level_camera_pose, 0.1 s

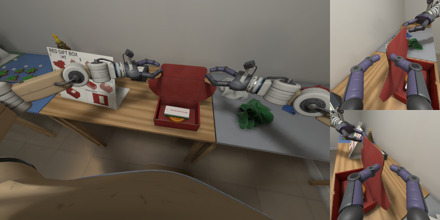R 199 301 404, -74 18 65, 64 -15 76, 22, tips 0 -19 146, 0 19 147. L -32 300 443, 91 18 38, 35 14 -92, 22, tips 0 19 146, 0 -19 147. Base. Head 10 55. Camera 1372, 0 82 57, 100 0 0
R550575351426518565564485576022t500500500i500500500 L492575361591518538535514408022t500500500i500500500 B500500500 E500500

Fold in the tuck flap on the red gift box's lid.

R544575352426517565563485576016t500504501i500494500 L498575360591517539536515408016t500495500i500505500
